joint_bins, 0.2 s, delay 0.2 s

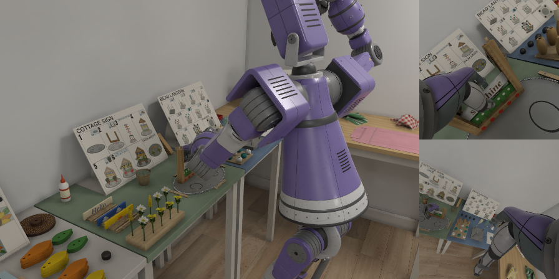R joints 136 82 -63 109 -82 113 -152, 301 -383 588, 0 0 -100, 100 0 0, 96, tips 15 -12 123, 21 106 124, 4 106 125, -13 107 122. L joints 51 8 -60 73 -4 -64 64, 562 -10 62, 17 2 -98, -98 -4 -17, 5, tips 15 -38 124, 21 -62 124, 4 -55 125, -10 -40 66. Torso joints 521. Base. Camera -567 930 799, 67 -63 -39, -68 -73 0

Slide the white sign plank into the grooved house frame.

128 128 128 128 128 128 128 255 128 128 128 128 128 128 128 128 128 128 128 128 129 119 133 121 124 114 137 36 128 129 128 130 128 129 129 128 127 128 128 128 128 128 128 128
